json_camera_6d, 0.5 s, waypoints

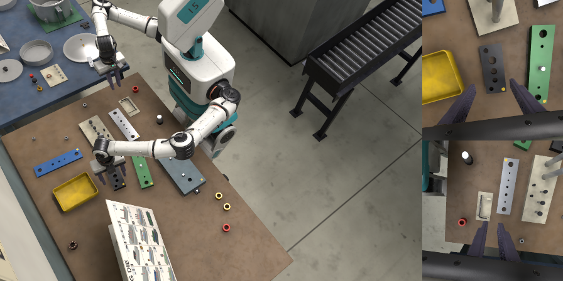R -449 -260 1605, -7 52 85, -80 48 -36, 23. L -424 161 1495, -7 52 85, 87 -38 30, 80. Base. Camera 1453, 7 -51 -86
{"right": {"position": [-0.449, -0.260, 1.605], "rotation": [0.594, 0.708, -0.381, -0.801, 0.479, -0.358], "gripper": 0.023}, "left": {"position": [-0.424, 0.161, 1.495], "rotation": [-0.480, -0.768, 0.424, 0.874, -0.381, 0.301], "gripper": 0.080}, "base": [0.000, 0.000, 0.000]}

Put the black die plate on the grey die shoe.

{"right": {"position": [-0.449, -0.260, 1.606], "rotation": [0.594, 0.708, -0.381, -0.801, 0.480, -0.358], "gripper": 0.023}, "left": {"position": [-0.434, 0.142, 1.523], "rotation": [-0.465, -0.774, 0.429, 0.882, -0.367, 0.294], "gripper": 0.080}, "base": [0.000, 0.000, 0.000]}
